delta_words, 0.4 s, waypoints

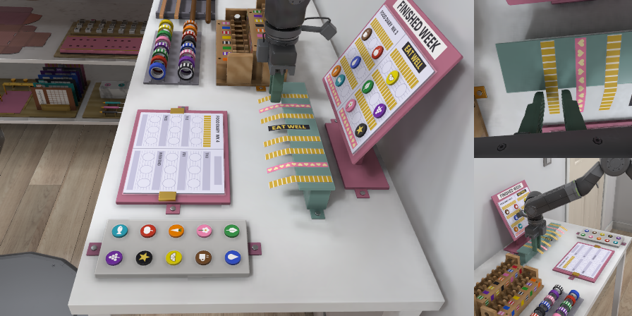R 102 486 767, 0 100 0, 4 0 -100, 22. Camera 564, 3 66 75, 100 -5 0

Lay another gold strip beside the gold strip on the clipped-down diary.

R right 0 close 5
